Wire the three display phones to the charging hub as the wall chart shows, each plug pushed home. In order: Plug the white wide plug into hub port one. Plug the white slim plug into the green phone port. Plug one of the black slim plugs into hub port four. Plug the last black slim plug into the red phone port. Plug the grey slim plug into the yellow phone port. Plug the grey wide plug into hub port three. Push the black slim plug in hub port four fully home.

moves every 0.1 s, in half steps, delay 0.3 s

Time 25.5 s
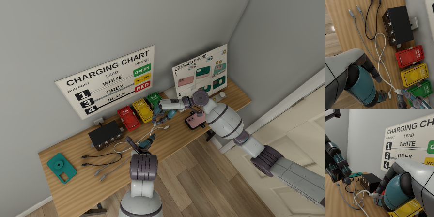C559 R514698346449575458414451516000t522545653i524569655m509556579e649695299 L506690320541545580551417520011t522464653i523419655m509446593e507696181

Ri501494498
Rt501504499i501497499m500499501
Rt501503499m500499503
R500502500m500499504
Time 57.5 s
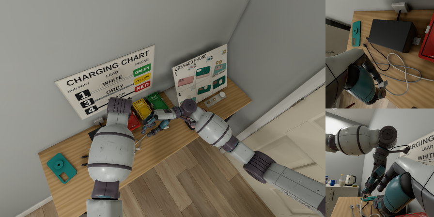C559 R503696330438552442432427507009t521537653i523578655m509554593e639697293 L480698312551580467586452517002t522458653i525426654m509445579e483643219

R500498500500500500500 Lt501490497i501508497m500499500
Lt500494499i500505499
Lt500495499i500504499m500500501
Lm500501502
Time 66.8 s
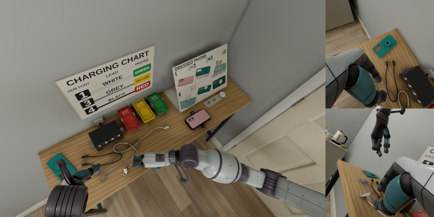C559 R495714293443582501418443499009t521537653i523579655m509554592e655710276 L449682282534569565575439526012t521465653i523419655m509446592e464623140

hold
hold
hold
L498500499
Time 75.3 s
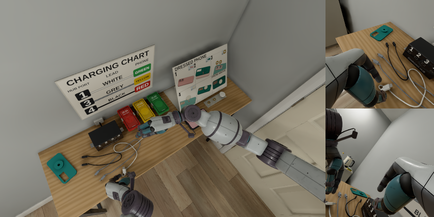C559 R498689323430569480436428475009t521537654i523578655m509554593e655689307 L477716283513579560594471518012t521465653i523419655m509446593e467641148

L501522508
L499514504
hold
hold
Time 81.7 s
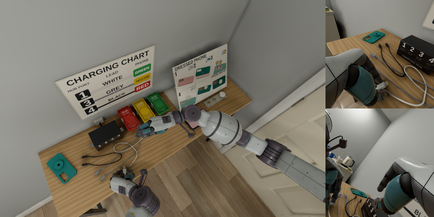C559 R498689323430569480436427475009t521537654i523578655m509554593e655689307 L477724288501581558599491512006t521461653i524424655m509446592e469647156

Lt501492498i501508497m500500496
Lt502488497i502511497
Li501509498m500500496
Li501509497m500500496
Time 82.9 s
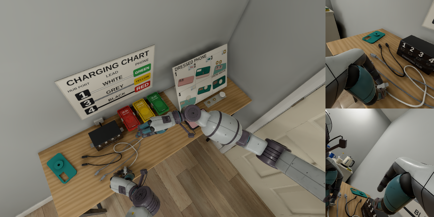C559 R498689323430569480436427475009t521537654i523578655m509554593e655689307 L477724288501581558599491512002t521459653i524428655m509445582e469647156

L493464528
L490464531e494486523
L493476521
hold
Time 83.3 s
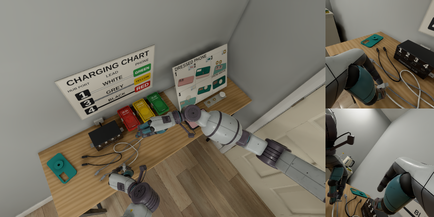C559 R498689323430569480436427475009t521537654i523578655m509554593e655689307 L476718291501581558599491512003t521459653i524428655m509445579e468646157

L500500500
L500498500
hold
hold
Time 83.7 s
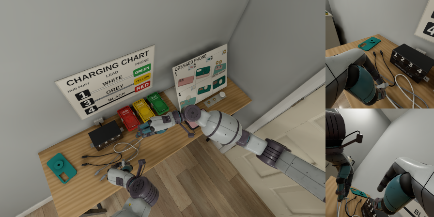C559 R498689323430569480436427476009t521537654i523578655m509554593e655689307 L475714295501581558599491512003t521459653i524428655m509444579e467644160

R491506505494500501500 L498488519496502489500
R482512506490498500500 L495476537492506475500
R476514506487496500500 L493466546490508468500
R475516508487496500500 L493468546490508468500
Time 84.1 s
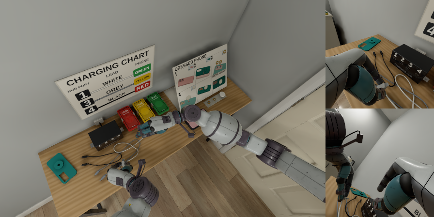C559 R498689323430569480436427476009t521537654i523578655m509554593e655689307 L475713295501582558599490512003t521459653i524428655m509444579e467644160

R478516508490494500500 L494468545490508468500e493472536
R479514506490494500500 L494468545490508468500e495474540
R480512509487496500500 L491466545491506470500e497478544
R479516506488496498500 L494472542490506471500
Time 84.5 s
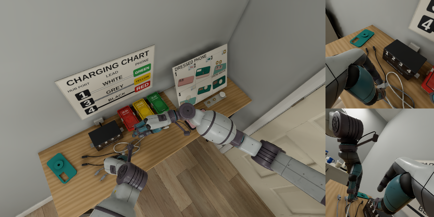C559 R493692324431566472436425481009t521537654i523578655m509554593e648690305 L475707304522583552595469508003t521459653i524428655m509444579e466640166

R486508504494498501500 L498480527494504482500
L498490512498502493500
hold
hold
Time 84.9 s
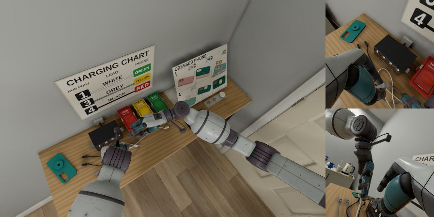C559 R489695326432564464437424484009t521537654i523578655m509554593e641689303 L474701313542579545586450507003t521459653i524428655m509444579e466636175

hold
R499502502
Lt503488497i502509497
hold
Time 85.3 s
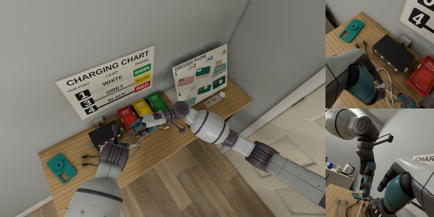C559 R489694325432564464437424484009t521537654i523578655m509554593e640689303 L475700313543579544586449507003t521459653i524428655m509444579e466635177

hold
hold
hold
hold
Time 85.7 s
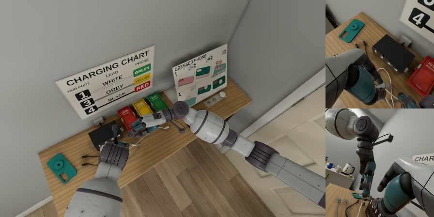C559 R488695326432564464437424484009t521537654i523578655m509554593e640689303 L474700313543579544586449507002t522459653i525427655m509444579e466635176

R485508493
R472516484497498500500
R464522478496496502500
R466520482
R478512489
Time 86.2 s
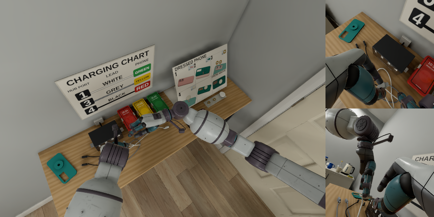C559 R488695326432564464437424484009t521537654i523578655m509554593e639689303 L474700313543579544586449507002t522459653i525427655m509444579e466635176

R493504496500500500500
hold
hold
R495504496
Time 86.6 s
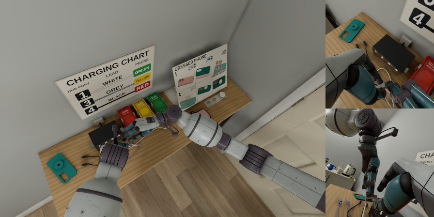C559 R481699322432562462438423485009t521537654i523578655m509554593e631690299 L474700313543579544586449507002t522459653i525427655m509444579e466635176

R488510493
R483512489
R486510491e490498500
R493508496
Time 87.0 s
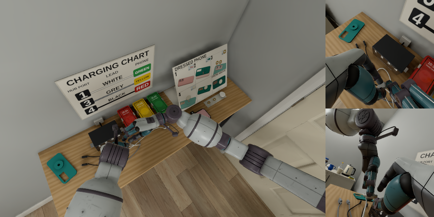C559 R481699322432562462438423485009t521537654i523578655m509554593e631690299 L475700313543579544586449507002t522459653i525427655m509444579e466635177

hold
hold
R500498500t500503500i500498500
Rt500506500i500495500
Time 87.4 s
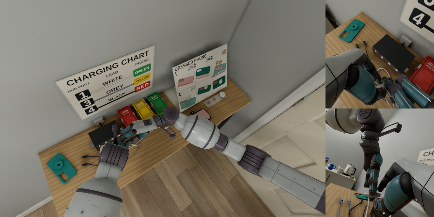C559 R478701320432562462438423485009t521537654i523578655m509554593e629689298 L474700313543579544586449507002t522459653i525427655m509444579e466635176

Rt500506500i500495500
Rt500506500i501494500
Rt500506500i501494500
Rt500506500i501494500
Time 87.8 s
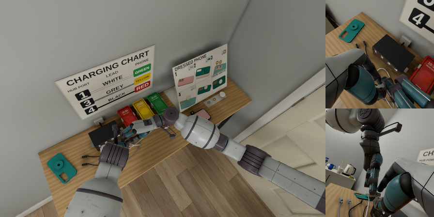C559 R478701320432562462438423485006t521539654i523577655m509554593e629690298 L474700313543579544586449507002t522459653i525427655m509444579e466635176

Rt500501500
Rt501504498i501496498m500500499
Rt501508497i501492497m500500496
Rt501512496i501490496
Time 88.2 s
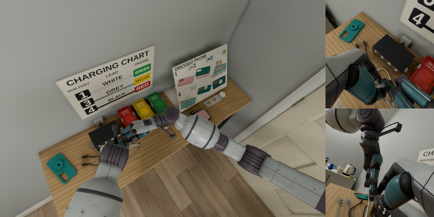C559 R478701320432562462438423485000t521546654i524571656m509554593e629690298 L474700313543579544586449507002t522458653i525427655m509444579e466635176

Rm500500496
Ri502489496m500500496
Rm500500496
Rt501511496m500500496
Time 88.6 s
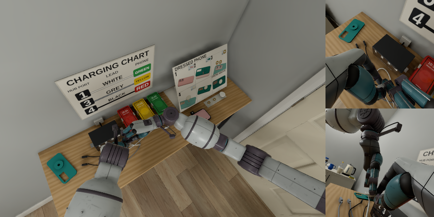C559 R478701320432562462438423485000t521547653i524569655m509554590e629690298 L474700313543579544586449507002t522459653i525427655m509444579e466635176

Ri502489496m500500496
Rm500500496 Lt502492498i500507498
Rt502511497m500500496 Lt501497499i500502499
Rm500501497 Lt501500500i500499500
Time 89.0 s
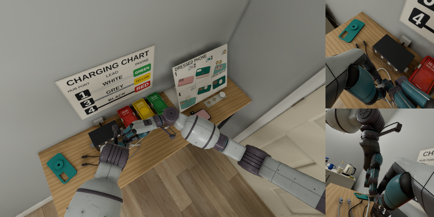C559 R478701320432562462438423485000t521547653i525569655m509554585e629690298 L474700313543579544586449507002t522459653i525427655m509444579e466635176

Lt501500500
Lt500501500i500499500
Li500499500
Lt501503500i500497500
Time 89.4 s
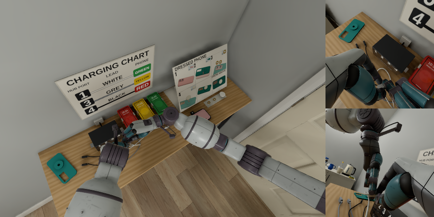C559 R478701320432562462438423485000t520548652i525568654m509555580e629689298 L474700313543579544586449507004t521460653i524426655m509444579e466635176

Lt501505500i500495500m500501504
Lt500504500i499495500m500500507
Lm500500507
L498498499m499500508
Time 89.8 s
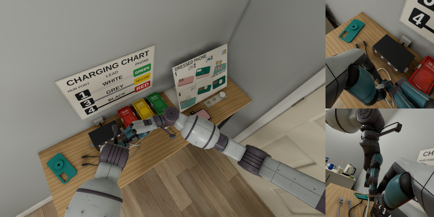C559 R478701320432562462438423485000t520549653i525568654m509556579e629690298 L474700313543579544586449507006t521461653i524425655m509444579e466635176

L492488494m499500503
L486474486m500500503
L484468476m500500503
Rt504510497m500500499 L487470469
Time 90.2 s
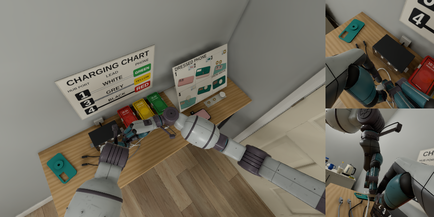C559 R478701320432562462438423485000t520548653i525568654m509556579e629690298 L474700313543579544586449507012t522465653i524419655m509445587e466635176

L489474460m500500502
L492476460m500500502
L495486472
Rt503506498i501493498 L499496489
